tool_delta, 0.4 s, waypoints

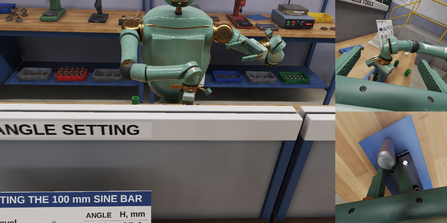R 122 732 1165, 0 100 -1, -17 -1 -99, 22. L 320 456 1235, -92 7 -39, -40 -13 91, 110. Base. Camera 806, 2 53 85, 100 -4 0

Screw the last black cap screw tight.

R500500500500500485500 L500500500 B500500500
